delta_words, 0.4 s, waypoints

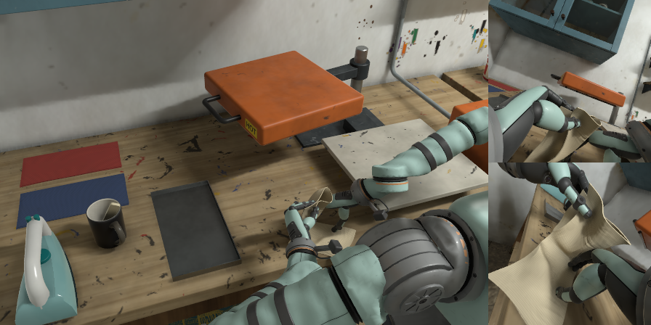R 198 816 795, -16 99 -6, -94 -13 31, 47, tips 13 22 104, 18 81 105, 3 81 105. L 148 714 756, 58 19 79, 71 36 -61, 0, tips 13 -32 105, 18 -44 106, 3 -44 106. Camera 832, -1 61 79, 100 1 0

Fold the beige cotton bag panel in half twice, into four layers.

R down 1 open 1t500499500i500500500m500500500 L right 5 down 3 near 4 tipaway 2 ccw 1 tipleft 4t501488496i499508497m500504498
